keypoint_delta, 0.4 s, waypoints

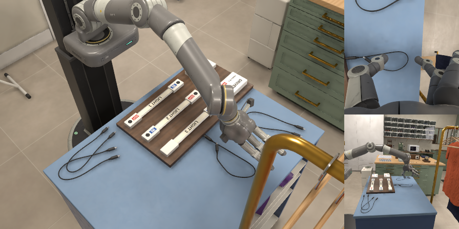R 223 1002 678, 41 91 6, 65 -24 -72, 71, tips 0 -48 176, 30 125 157, 0 46 178, -30 119 162. Base. Camera 1988, -3 77 63, 100 3 0

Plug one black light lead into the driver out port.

R498501508512497479478509507t500512482i500500500m500488483r500505495 B500500500
